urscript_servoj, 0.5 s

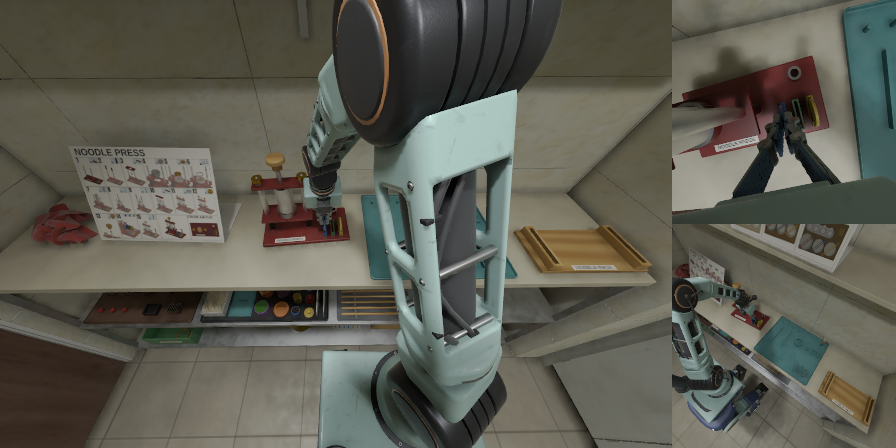R joints -36 21 -13 117 0 29 17, 483 184 79, 26 3 -97, 12 -99 0, 4. Torso joints 282. Base. Camera -2 136 615, 65 1 -76, 2 -100 0
servoj([-0.6308, 0.3621, -0.2325, 2.0410, 0.0070, 0.4976, 0.2949])
rq_move(248)
set_torso([0.282])
set_base([0.000, 0.000, 0.0000])

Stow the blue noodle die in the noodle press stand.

servoj([-0.6254, 0.3855, -0.2270, 2.0476, 0.0126, 0.4686, 0.2920])
rq_move(255)
